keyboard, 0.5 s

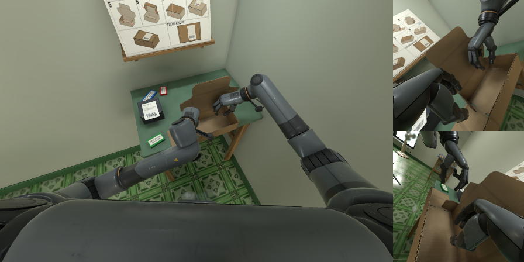R 128 557 454, -23 97 1, -97 -23 7, 26, tips 17 26 124, 25 68 125, 6 68 124, -13 40 67. L -10 521 368, 2 97 25, -11 25 -96, 44, tips 17 -16 123, 26 -77 125, 6 -77 125, -13 -40 66. Base. Head 2 58. Camera 1446, 0 85 53, 100 0 0

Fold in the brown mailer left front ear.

R> a11 f53 s3 k1 e1 L> a11 f21 s46 i3 q20 l1
